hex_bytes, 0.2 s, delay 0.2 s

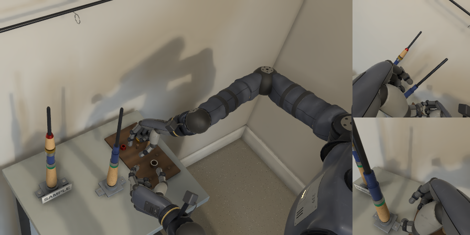R 86 1153 848, -40 84 -37, -70 -2 71, 21, tips 15 22 124, 15 72 126, 6 43 74, -10 40 66, -22 40 59. L 107 998 665, 1 25 97, 100 0 -1, 27, tips 15 -18 125, 15 -76 125, 6 -43 74, -10 -40 66, -21 -39 60. Camera 1303, 14 75 64, 98 -18 0

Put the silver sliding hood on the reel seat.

5FB7AB86B7987CF8F0C7E800800800800800800800800800800800800800800800800800800800800800B75800800800800800800800800800800800800800800800
